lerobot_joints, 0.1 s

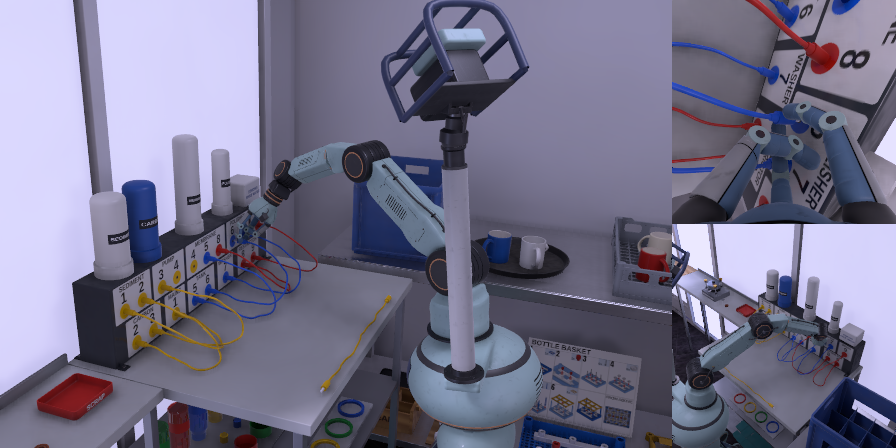R joints 26 44 64 42 53 -43, 683 -196 148, 49 31 -82, 87 -16 47, 19, tips 0 29 102, 13 0 145, -11 -1 144. Torso joints 286. Base. Camera -283 1545 889, 33 -88 -33, -93 -36 2
{"j1.pos": 25.8, "j2.pos": 43.9, "j3.pos": 64.0, "j4.pos": 42.1, "j5.pos": 52.6, "j6.pos": -43.1, "grip.pos": 14, "thumb_x.pos": 0.0, "thumb_y.pos": 28.7, "thumb_z.pos": 102.2, "index_x.pos": 13.1, "index_y.pos": -0.3, "index_z.pos": 144.7, "middle_x.pos": -11.0, "middle_y.pos": -1.2, "middle_z.pos": 144.0, "t1.pos": 285.8, "forward.pos": 0.0, "left.pos": 0.0, "turn_left.pos": 0.0}

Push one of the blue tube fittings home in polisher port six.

{"j1.pos": 25.7, "j2.pos": 45.1, "j3.pos": 62.3, "j4.pos": 41.9, "j5.pos": 52.8, "j6.pos": -42.6, "grip.pos": 3, "thumb_x.pos": 0.0, "thumb_y.pos": 28.1, "thumb_z.pos": 101.7, "index_x.pos": -6.9, "index_y.pos": -2.6, "index_z.pos": 134.7, "middle_x.pos": 7.4, "middle_y.pos": -1.4, "middle_z.pos": 134.8, "t1.pos": 285.8, "forward.pos": 0.1, "left.pos": 0.0, "turn_left.pos": 0.0}
